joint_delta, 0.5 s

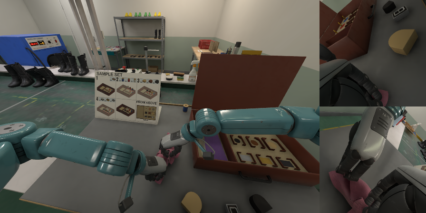R joints 98 39 -104 118 86 -40 -4, 400 -43 52, 0 0 -100, 14 99 0, 1, tips 15 41 123, 21 58 124, 4 57 125. L joints 82 34 -95 135 49 -65 43, 320 18 31, -3 6 -100, -44 90 7, 0, tips 15 -42 123, 21 -56 125, 4 -54 124. Torso joints 292. Base. Head 0 37. Camera 161 0 490, 80 0 -60, 0 -100 0

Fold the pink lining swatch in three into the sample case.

R501500503497511496494499t501509497i500493497m500496498 L511505504502522508480500t501497500i500504500m500503500 E500500
